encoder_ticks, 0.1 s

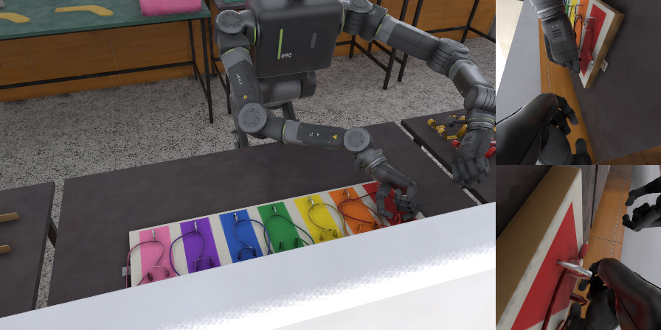R joints 65 0 -55 62 2 -45 -24, 738 34 33, 78 -36 -51, 42 91 1, 10, tips 18 29 107, 17 65 108, 7 43 72, -10 40 62, -22 40 56. L joints 82 42 -69 70 87 -40 -74, 732 245 85, 69 15 -71, -21 98 0, 13, tips 18 -27 106, 18 -66 108, 6 -44 74, -10 -40 66, -21 -40 59. Torso joints 191. Base. Camera 1248 -473 748, -74 19 -65, 26 97 -1
2786,2049,1424,2759,2070,1540,1773,10,18,29,107,17,65,108,7,43,72,-10,40,62,-22,40,56,2979,2526,1267,2842,3041,1592,1203,13,18,-27,106,18,-66,108,6,-44,74,-10,-40,66,-21,-40,59,191,0,0,2048

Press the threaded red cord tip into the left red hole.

2792,2061,1414,2822,2100,1475,1783,10,18,29,107,17,65,107,6,44,74,-10,40,65,-21,39,59,2979,2527,1267,2844,3041,1592,1204,13,17,-27,106,18,-66,107,6,-43,74,-10,-41,66,-21,-40,59,191,0,0,2048
